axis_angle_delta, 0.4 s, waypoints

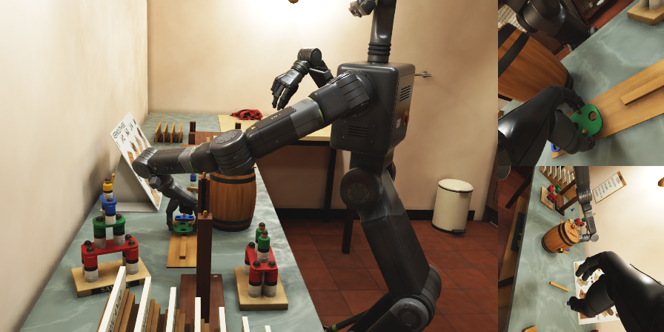R 360 -140 342, 34 12 -93, -3 99 11, 39, tips 15 20 124, 24 73 126, 6 74 126, -10 40 66, -21 39 60. L 424 358 24, 0 0 -100, 76 64 0, 53, tips 15 -10 125, 24 -78 125, 6 -78 125, -10 -40 60, -21 -40 54. Base. Camera -344 1406 602, 45 -85 -28, -87 -48 5

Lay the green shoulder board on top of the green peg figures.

right position: 0.0 0.1 0.0; rotation: -0.59 -0.24 0.77 0.3; gripper: 3.9; thumb: 0.0 0.0 0.0; index: 0.0 0.0 0.0; middle: 0.0 0.0 0.0; ring: 0.0 -0.1 -0.1; little: -0.1 0.1 -0.1
left position: 0.1 0.0 2.5; gripper: 3.9; thumb: 0.1 -1.3 -0.1; index: -0.1 0.7 -0.1; middle: 0.0 0.7 -0.2; ring: 0.0 -0.1 -0.3; little: 0.0 -0.1 -0.3
